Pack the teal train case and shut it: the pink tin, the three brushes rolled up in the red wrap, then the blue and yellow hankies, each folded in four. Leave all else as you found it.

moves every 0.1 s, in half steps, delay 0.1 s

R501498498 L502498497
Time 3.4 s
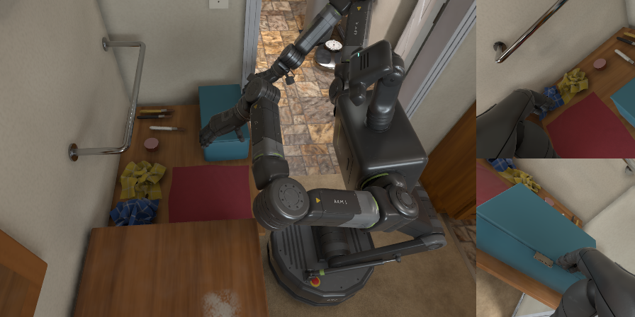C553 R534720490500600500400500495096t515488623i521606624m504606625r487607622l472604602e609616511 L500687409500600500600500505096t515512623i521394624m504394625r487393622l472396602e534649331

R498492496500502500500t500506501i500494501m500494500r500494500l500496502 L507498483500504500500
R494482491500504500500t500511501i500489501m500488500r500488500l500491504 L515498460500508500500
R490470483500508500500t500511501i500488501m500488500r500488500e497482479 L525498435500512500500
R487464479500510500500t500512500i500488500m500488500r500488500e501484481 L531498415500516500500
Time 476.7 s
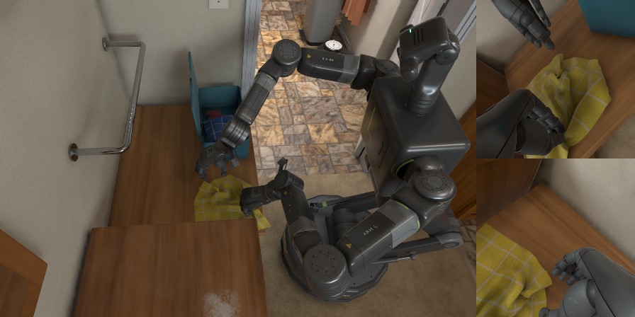C553 R491734405514599501401514492050t515514625i521579625m504579626r487580621l473582609e549657473 L525750385500600500599500488000t513460625i519448626m504450626r487453622l472451609e563680306

R498554484502518501500
R500544490502514501500
R501526496
hold
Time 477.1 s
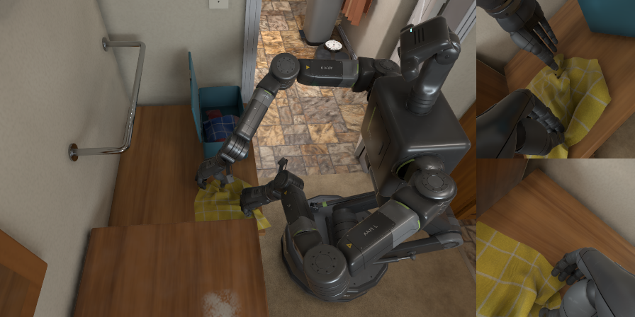C553 R491745402515599501401514503050t515514625i521579625m504579626r487580621l473582609e548663464 L525750385500600500599500488000t513460625i519448626m504450626r487453622l472451609e563680306

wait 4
R501498503
hold
R502498504
hold
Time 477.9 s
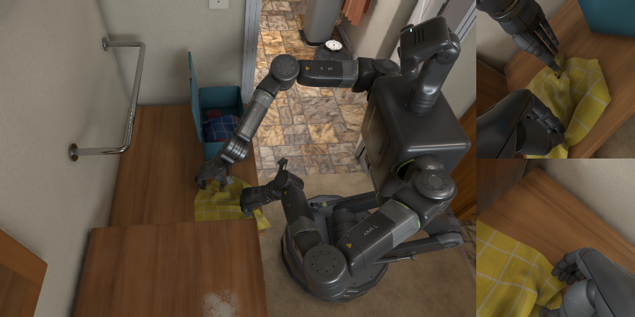C553 R490745402514599501401514503050t515514625i521579625m504579626r487580621l473582609e548664463 L525750385500600500599500488000t513460625i519448626m504450626r487453622l472451609e563680306

hold
hold
R502508501
R502518501
R502524501
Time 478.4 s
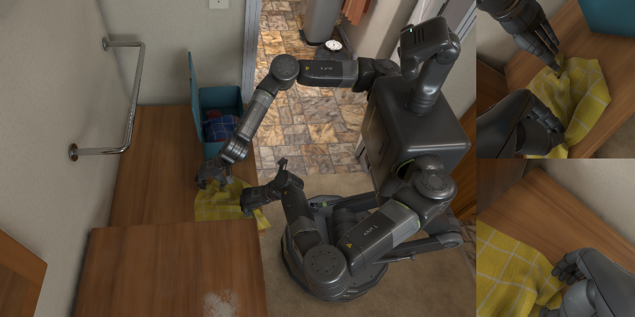C553 R490746402514599501401514503050t515514625i521579625m504579626r487580621l473582609e548665464 L525750385500600500599500488000t513460625i519448626m504450626r487453622l472451609e563680306

R502522504502500501500
hold
R502502501
hold
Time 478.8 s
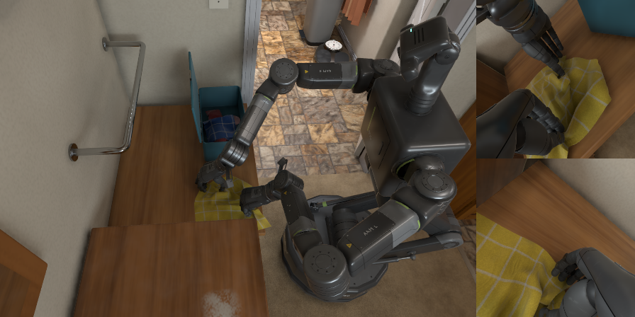C553 R490750402514599502401514503050t515514625i521579625m504579626r487580621l473582609e548668463 L525750385500600500599500488000t513460625i519448626m504450626r487453622l472451609e563680306

hold
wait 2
R503500502
hold
R502502501
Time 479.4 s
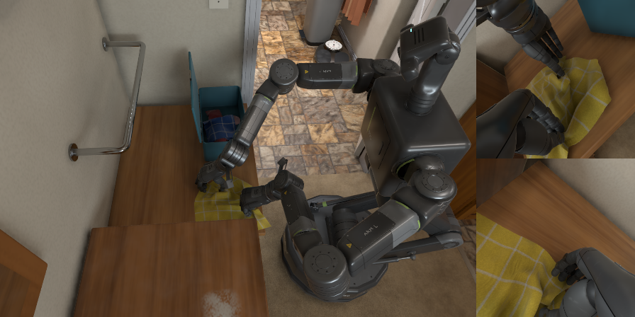C553 R491751402514599502401514503050t515514625i521579625m504579626r487580621l473582609e548668463 L525750385500600500599500488000t513460625i519448626m504450626r487453622l472451609e563680306

hold
R502500501
hold
R503500502
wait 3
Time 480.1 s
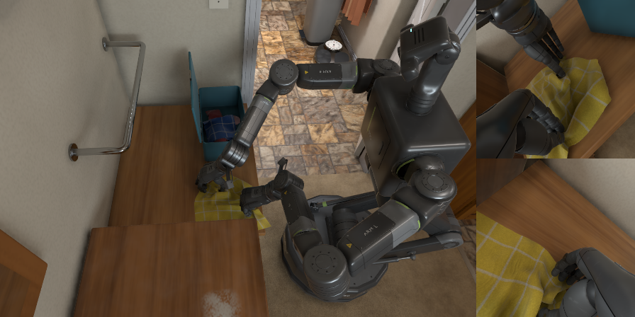C553 R491751402514599502401514503050t515514625i521579625m504579625r487580621l473582609e548668462 L525750385500600500599500488000t513460625i519448626m504450626r487453622l472451609e563680306

R501498503
R501500503m499500500
R498502506
R494502508500502500500
R489502512500504500500m500501500
R483502515498504499500
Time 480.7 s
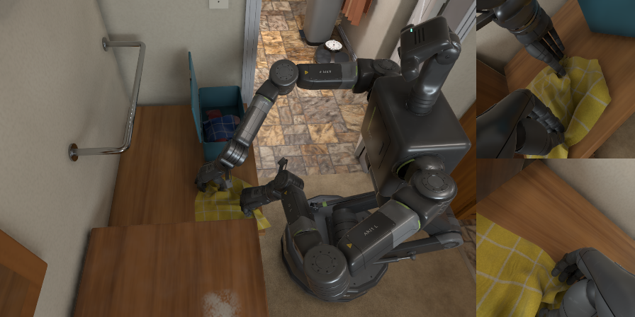C553 R489752403514599502401513504050t515514625i521579625m504578625r487580621l473582609e548669463 L525750385500600500599500488000t513460625i519448626m504450626r487453622l472451609e563680306

R478502519498506499500m500502500
R475502522500508500500
R474504524500508500500m500503501
R474504524501508498500i500502501m500503501
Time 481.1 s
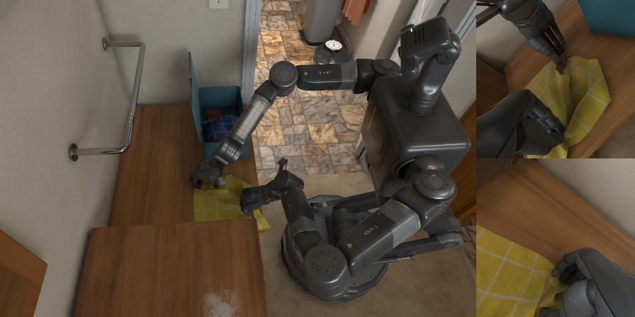C553 R484752407513599500401513509049t515514625i521578625m504578625r487580621l473582609e548670463 L525750385500600500599500488000t513460625i519448626m504450626r487453622l472451609e563680306

R474504524501508498500i500503501
R475504522500508500500i500504501m500504501
R479504520498508499500i500506501
R484504516i500507501
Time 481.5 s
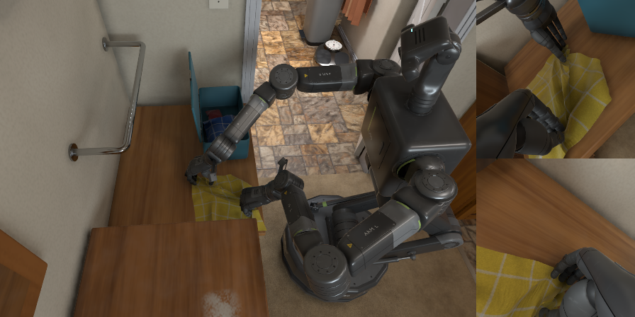C553 R479752410514599500402513514048t515514625i521575625m504578625r487580621l473582609e549672461 L525750385500600500599500488000t513459625i519447626m504450626r487453622l472451609e563680306

R491504513501504498500i500508500
R496504509i500509500m500505502
Ri500510500
Ri500509500
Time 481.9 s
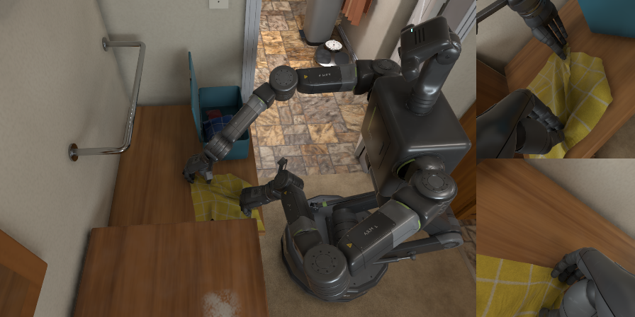C553 R477752412514599499402514516049t515514625i521577625m504578625r487580621l473582609e549673461 L525750385500600500599500488000t514458625i519445627m504450626r487453622l472451609e563680307

Ri500509500
Ri500509500m499506502
hold
Ri500507500
R501506506
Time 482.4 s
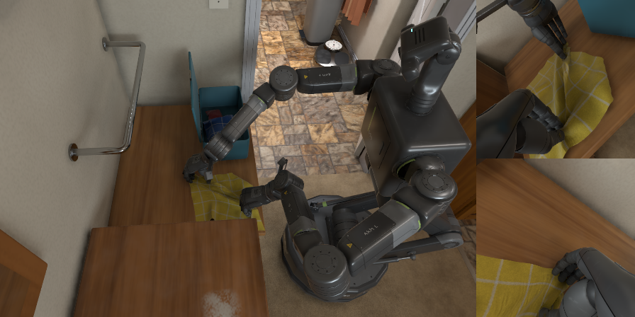C553 R477751412514599499402514516051t515514625i521582625m504578625r487580621l473582609e549673460 L525750385500600500599500488000t515457624i519444627m504450626r487453622l472451609e563680306

Ri500504500m499507501
hold
Ri500503501
Ri500502501m499507502
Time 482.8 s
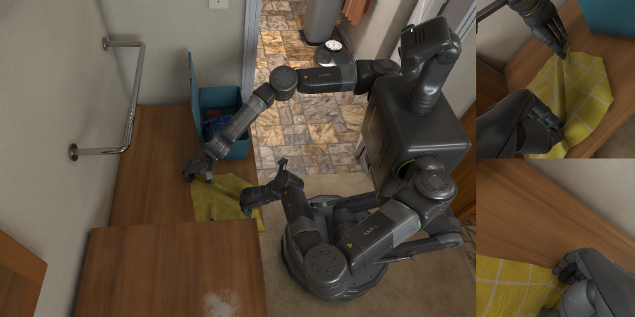C553 R477751412514599499402514516051t515514625i521582626m504579625r487580621l473582609e549673460 L525750385500600500599500488000t515456624i519444627m504450626r487453622l472451609e563680306

hold
Ri501502500m499507501
R502496501500500500500t500504500i501499500m500500501r500497500l500497500
R502484504t500505500i500492500m500495500r500495500l500495500
R503472507t500505500i500489500l500495500
R505460503t500505499i500494499m500494499r500495500l500495500
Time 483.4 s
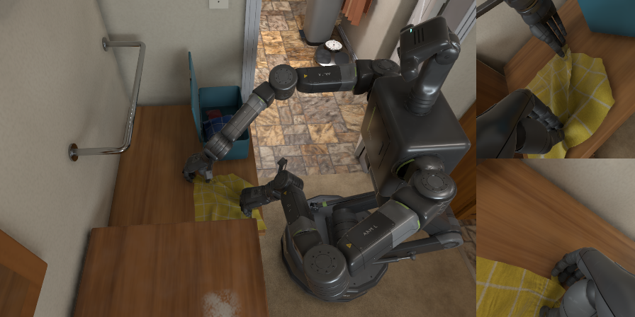C553 R477750412514599499402513516045t515517625i521577626m504577626r487576621l473578609e549672461 L525750385501600500599499488000t515456624i519444627m504450626r487453622l472451609e563680306

R508456503t500505500i500495500m500495500r500495500l500496500
R512462503500494500500t500501500i500499500m500499500l500496500
R518472505501486503500t500506499i500494499m500498499r500494500l500494500
R527480511501478506500t500502500i500499500m500499500r500499500l500499500
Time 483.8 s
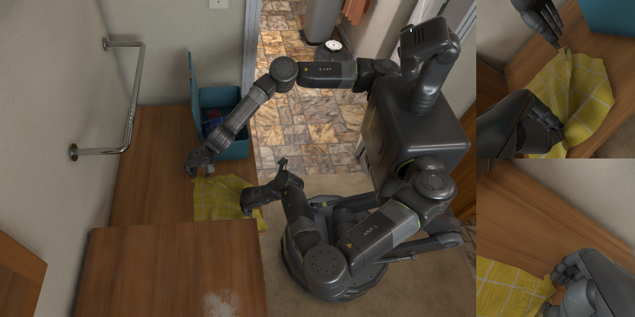C553 R479742413513599500402513513035t515521624i521571626m504572626r487571621l473573609e548667465 L525750385500600500599500488000t515456624i519444627m504450626r487453622l472451609e563680306

R533482513502472508500t500506499i500497499m500497499r500501500l500501500e505470549
R538486511503468509500t500510498i500495499m500496499
R539492507502468511500t500499500i500501500m500499500
R539504507500470510500i500503501m500501501
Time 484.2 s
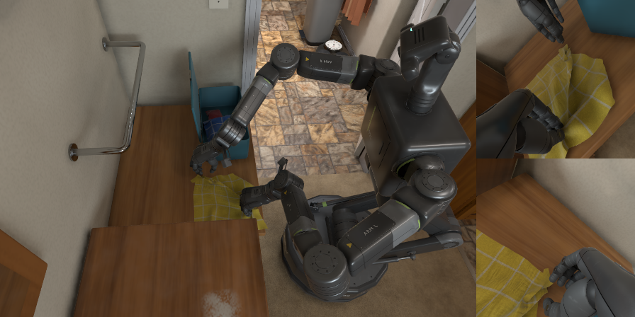C553 R485739415506600504400507493022t515530623i521566624m504569624r487571621l473573609e549662474 L525750385500600500599500488000t515456624i519444627m504450626r487453622l472451609e563680306

R537512506502472508500
R535518505500476507500
R530518501499480504500
R519512501501488503500
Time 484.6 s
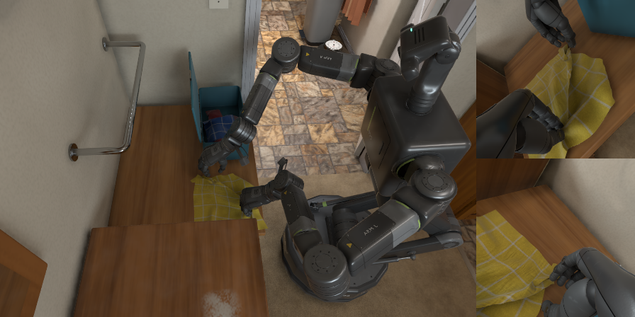C553 R492742416499600505403500474031t515524624i521570626m504570625r487571621l473573609e551661483 L525750385500600500599500488000t515456624i519444627m504450626r487453622l472451609e563680306

hold
R502498501
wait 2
R505500503
R513504506499498502500
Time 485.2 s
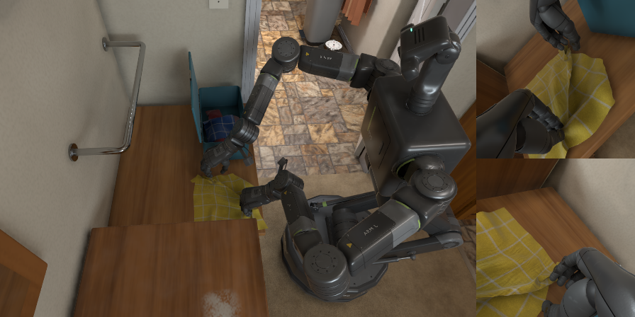C553 R493743416498600505404500471031t515524624i521570626m504570625r487571621l473573609e551662484 L525750385500600500599500488000t515456624i519444627m504450626r487453622l472451609e563680306

R520508509499496502500
R525512512498494499500e505500518
R524512511498494499500
R520512509500496500500
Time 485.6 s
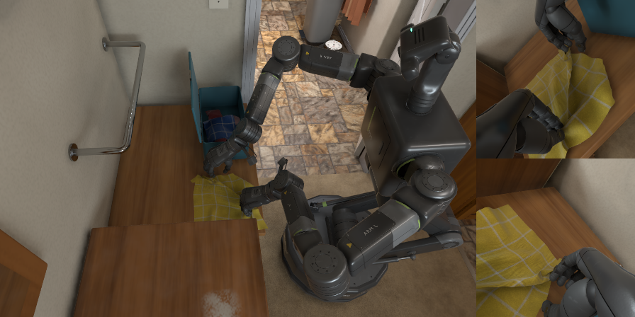C553 R496745417498600505405499468031t515524624i521570626m504570625r487571621l473573609e552662487 L525750385500600500599500488000t515456624i519444627m504450626r487453622l472451609e563680306

R514512505
R508514503
R504514501
R503512499
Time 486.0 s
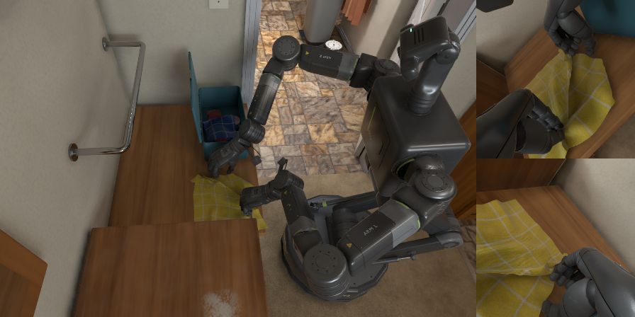C553 R499748418498600505406499467031t515524624i521570626m504570625r487571621l473573609e553664489 L525750385500600500599500488000t515456624i519444627m504450626r487453622l472451609e563680306

R501508496
R496502492
R492498490
R489498488
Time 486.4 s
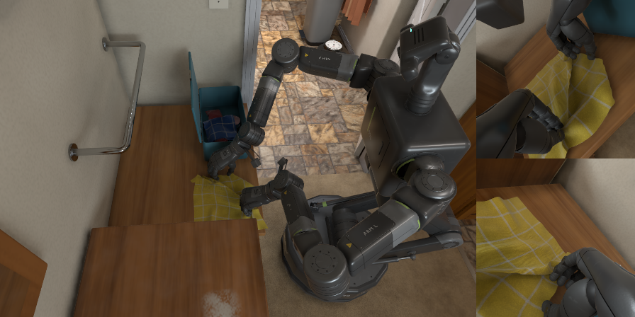C553 R499750417498600505406499467031t515524624i521570626m504570625r487571621l473573609e552666488 L525750385500600500599500488000t515456624i519444627m504450626r487453622l472451609e563680306

R489498488
R491498489
R496500492
R499502497
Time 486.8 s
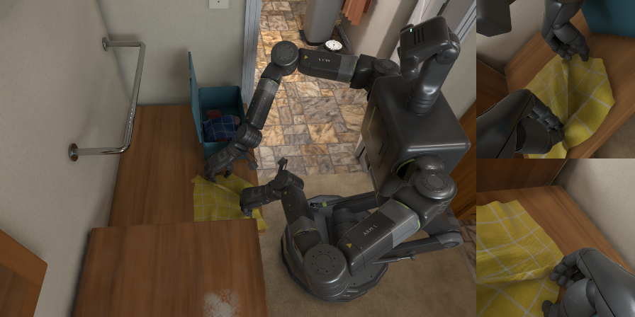C553 R496751415498600505406500467031t515524624i521570626m504570625r487571621l473573609e551666485 L525750385500600500599500488000t515456624i519444627m504450626r487453622l472451609e563680306

R502504501
R503504502
hold
hold
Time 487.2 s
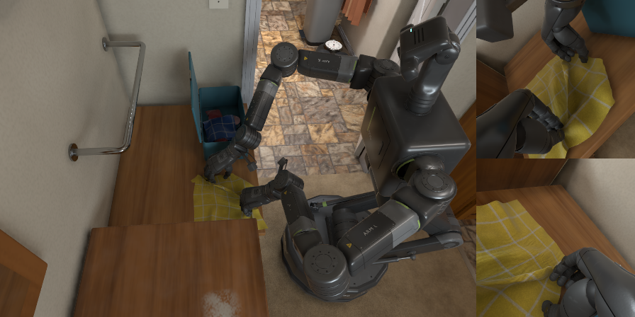C553 R496752415498600505406500467031t515524624i521570626m504570625r487571621l473573609e551667484 L525750385500600500599500488000t515456624i519444627m504450626r487453622l472451609e563680306

hold
R502500501
R502502501
R502504501
R502504501
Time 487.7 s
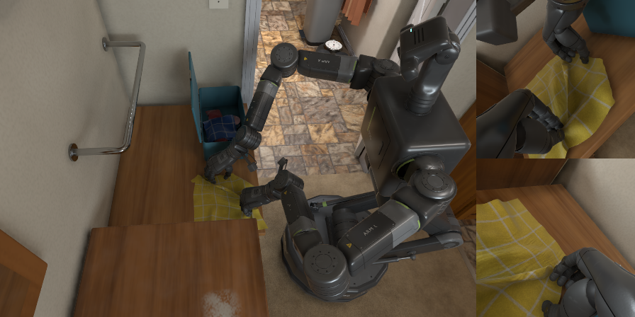C553 R496752415498600505406499467031t515524624i521570626m504570625r487571621l473573609e551667485 L525750385500600500599500488000t515456624i519444627m504450626r487453622l472451609e563680306

R502504501
R502506501
Ri500501500
Rt500500501
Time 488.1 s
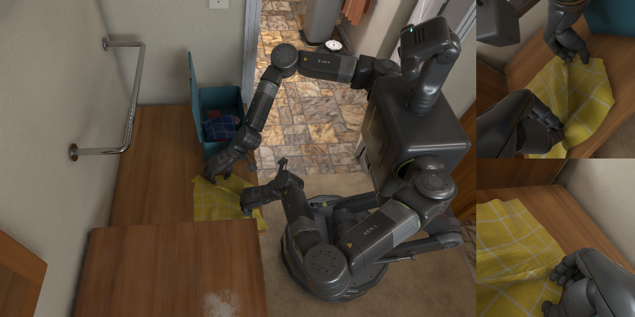C553 R496753415497600504406499467031t515523624i521569625m504570625r487571621l473573609e551668484 L525750385500600500599500488000t515456624i519444627m504450626r487453622l472451609e563680306

hold
Ri500502500
Rt500499500i500501500
hold
Ri500499500
hold
R503506502501500498500
R503506502501500496500
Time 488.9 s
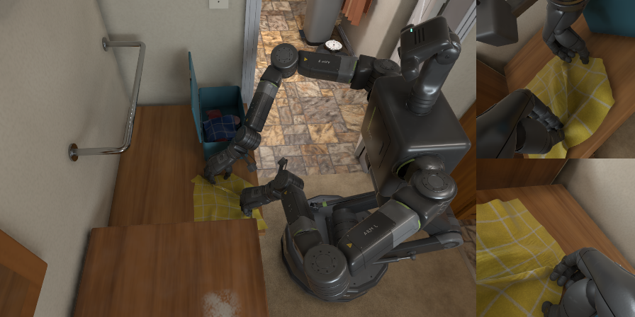C553 R496753415498600504406500467032t515523624i521570625m504570625r487571621l473573609e551668484 L525750385500600500599500488000t515456624i519444627m504450626r487453622l472451609e563680306

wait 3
Rt500501500
hold
hold
Rt500503500i500497500m500497500r500497500l500497500
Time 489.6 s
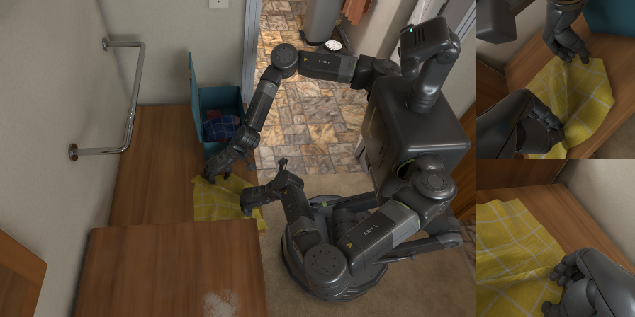C553 R496753415499600504406501467032t515523624i521570625m504570625r487571621l473573609e551668484 L525750385500600500599500488000t515456624i519444627m504450626r487453622l472451609e563680306

Rt500505500i500496500m500495500r500495500l500495500
Rt500505500i500495500m500495500
Rt500505500i500495500m500495500r500495500l500495500
R505506503t500504500i500494500m500495500r500495500l500495500
Rt500504500i500494500m500495500r500495500l500495500
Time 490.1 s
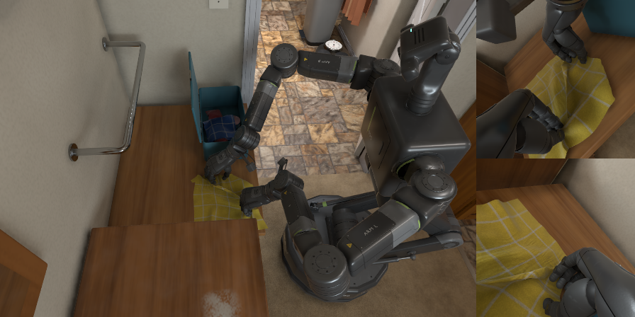C553 R496753414499600504406500467023t515528624i521568626m504565625r487566621l472568609e551668484 L525750385500600500599500488000t515456624i519444627m504450626r487453622l472451609e563680306

Rt500504500i500493500m500495500r500495500l500495500
Rt500504500i500492499m500494500r500495500l500495500
Rt500505500i500492499m500494500r500495500l500495500
Rt500505500i500492499m500494500r500495500l500495500
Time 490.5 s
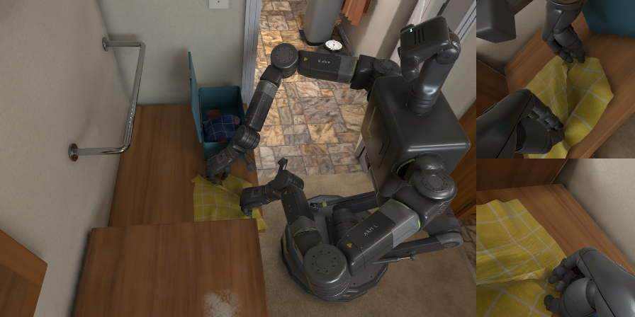C553 R496752415499600504406500467013t515533624i521564626m504558626r487559622l472561609e551668484 L525750385500600500599500488000t515456624i519444627m504450626r487453622l472451609e563680306

Rt500505500i500494500m500494500r500495500l500495500
Rt500505500i500494500m500494500r500495500l500495500
Rt500505500i500494500m500494500r500495500l500495500
Rt500506500i500493499m500495499r500495500l501494500
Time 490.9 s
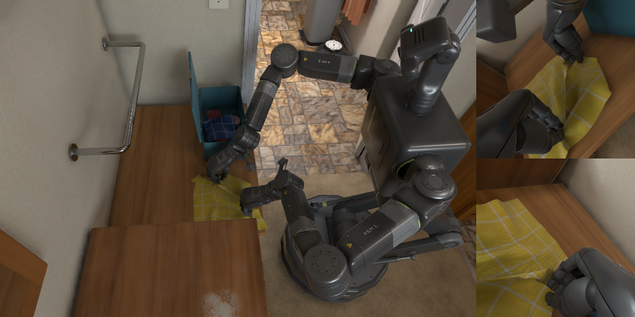C553 R496753415499600504406501467002t515538625i521557626m504552626r487553622l472555609e551668484 L525750385500600500599500488000t515456624i519444627m504450626r487453622l472451609e563680306

Rt500508499i500492498r500495500
Rt500505498i500495498
Rt501515494i499489496m501494497
Rt502524490i498484494m501491496
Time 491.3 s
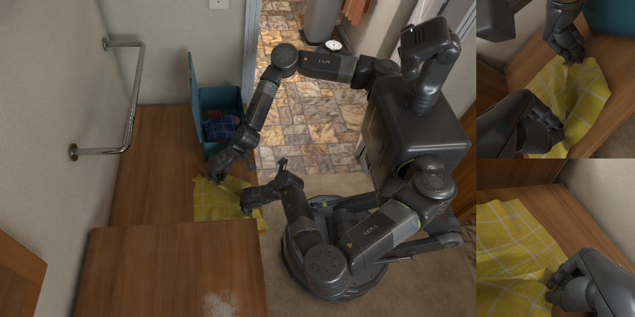C553 R496752415499600504406501467000t515539626i522555627m503550627r487547622l473549609e551668484 L525750385500600500599500488000t515456624i519444627m504450626r487453622l472451609e563680306

Rt503530487i498482493m502490495
hold
R503504502m501492495
hold
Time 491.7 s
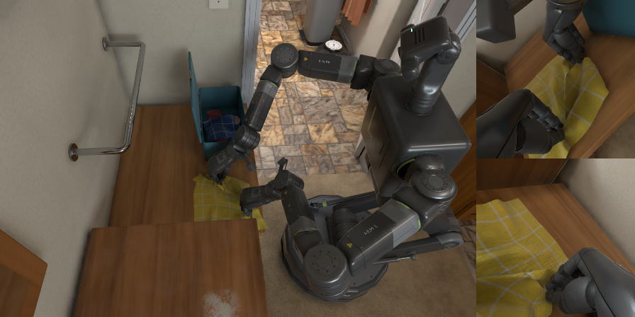C553 R496752415500600504406501467000t516540625i521552626m506548626r487547622l473549609e551668484 L525750385500600500599500488000t515456624i519444627m504450626r487453622l472451609e563680306

hold
hold
hold
hold
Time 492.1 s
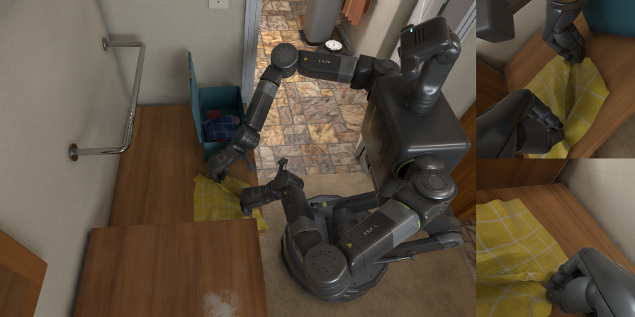C553 R496752415500600504406501467000t516542625i521553626m503547625r487547622l473549609e551668484 L525750385500600500599500488000t515456624i519444627m504450626r487453622l472451609e563680306

hold
hold
hold
R502506504
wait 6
R502494501
R503490502
R504486505
R507482507502502501500
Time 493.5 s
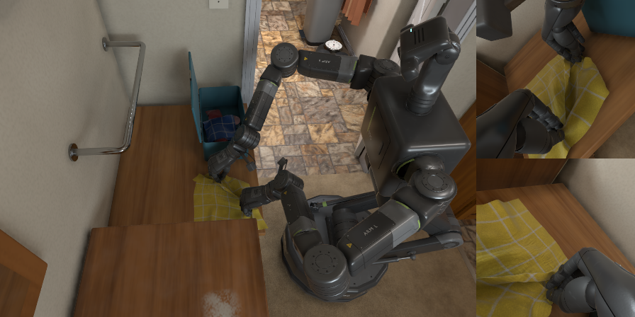C553 R496752415500600505406502467000t515542624i521553626m503547625r487547622l473549609e551667484 L525750385500600500599500488000t515456624i519444627m504450626r487453622l472451609e563680306

R510480510501504503500
R512482511501506503500
R511486512502506501500
R508490510502504501500
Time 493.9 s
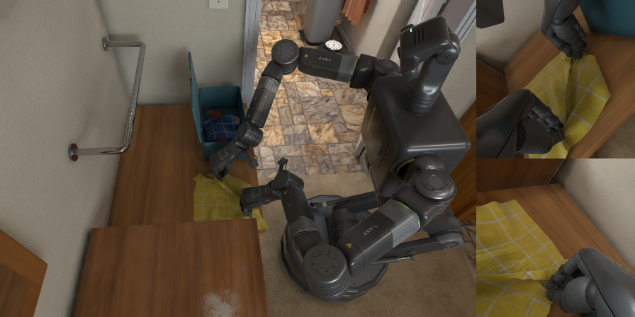C553 R498749416499600505405500469000t515542624i521553626m503547625r487547622l473549609e552665487 L525750385500600500599500488000t515456624i519444627m504450626r487453622l472451609e563680306

R505494506
hold
hold
hold
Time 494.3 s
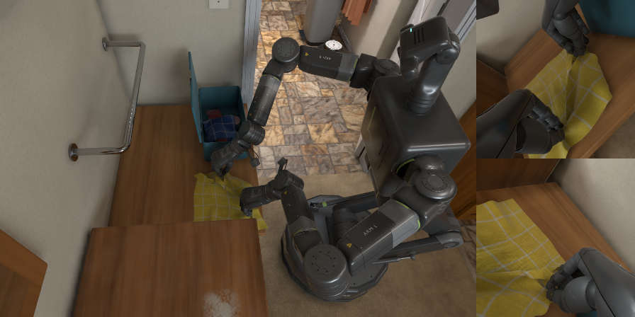C553 R499747418498600506404500471000t515543624i521553626m503547625r487547622l473549609e552664488 L525750385500600500599500488000t515456624i519444627m504450626r487453622l472451609e563680306

R507500507500506500500
R511500512498510499500
R514502519497512501500
R515502520499512502500
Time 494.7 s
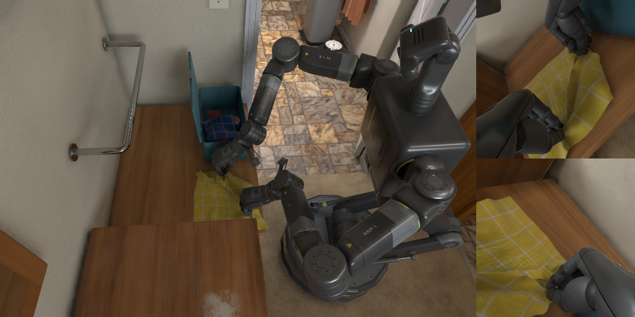C553 R500748419499600505403500475000t515543624i521553626m503547625r487547622l473549609e552665489 L525750385500600500599500488000t515456624i519444627m504450626r487453622l472451609e563680306

R516502518500512500500
R513500513500510500500
R507500507500506500500
hold
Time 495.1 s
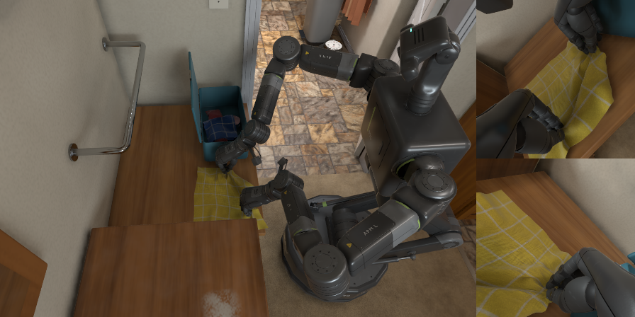C553 R502748423499600505402500483000t516543624i521553626m503547625r487547622l473549609e553666491 L525750385500600500599500488000t515456624i519444627m504450626r487453622l472451609e563680306

R502498501
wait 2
R509500501e500496500
R517504504500502500500e500498500
R522508503500504500500
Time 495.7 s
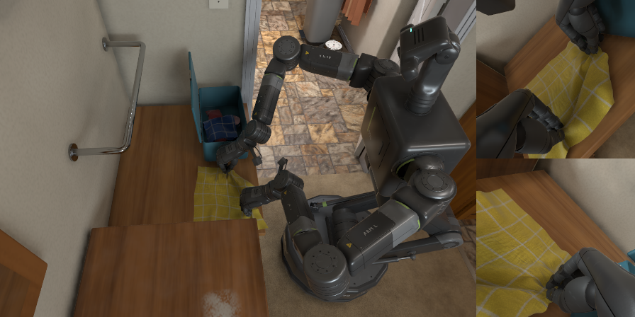C553 R503749423499600505401500483000t516543624i521553626m503547625r487547622l473549609e554665492 L525750385500600500599500488000t515456624i519444627m504450626r487453622l472451609e563680306

R525510502498504499500
R522510503
R518506502500502500500
R512504501
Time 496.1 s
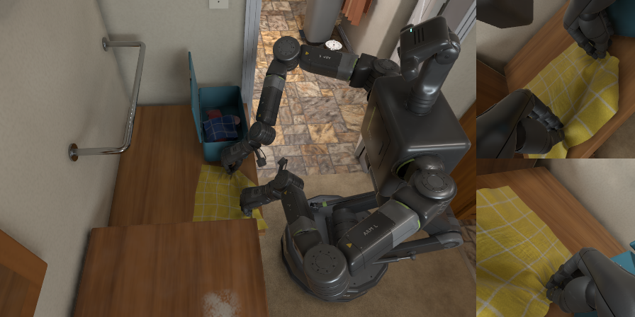C553 R508751423500600504401500485000t516543624i521553626m503547625r487547622l473549609e554667493 L525750385500600500599500488000t515456624i519444627m504450626r487453622l472451609e563680306

hold
R502498501
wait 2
Rt503525488m502493496
Rt502516493i499491496m501500498r499506501l498506501
Rt500495499i500510501m501512501r499516501l497515501
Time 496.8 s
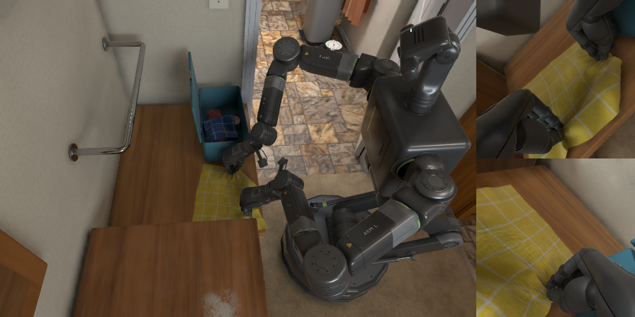C553 R508751423500600505401500486000t516543624i521553626m503547625r487547622l473549609e554667493 L525750385500600500599500488000t515456624i519444627m504450626r487453622l472451609e563680306

Rt499478500i500519499m500523501r500525500l499523501
Rt499473501i499518500m501527502r501525501l501522499
Ri500515499m501517499r501514499
Rt500491500m501508499r501506499l501507499
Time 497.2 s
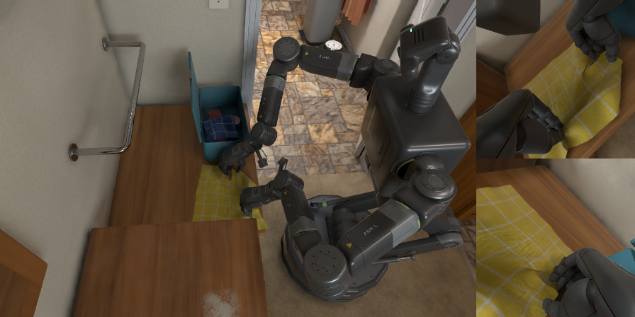C553 R508751423500600505401500486034t515523625i521571626m504572627r487573623l472573610e554667493 L525750385500600500599500488000t515456624i519444627m504450626r487453622l472451609e563680306

Ri500503499r500501499
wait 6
R503498499
hold
hold
hold
R501490498
